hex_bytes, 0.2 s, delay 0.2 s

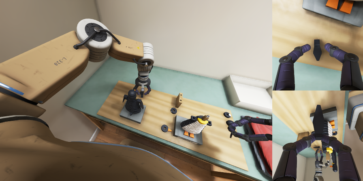R 402 392 110, -37 87 32, -64 0 -77, 9, tips 0 -11 145, 0 14 146. L 39 513 374, 0 100 -4, -100 0 3, 31, tips 0 24 146, 0 -24 146. Base. Head 20 52. Camera 1357, 0 79 61, 100 0 0

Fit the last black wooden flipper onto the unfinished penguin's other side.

7198298BC74D73F71CFFF800800800800800800800800800800800800BFB800800800800800800800800800800800
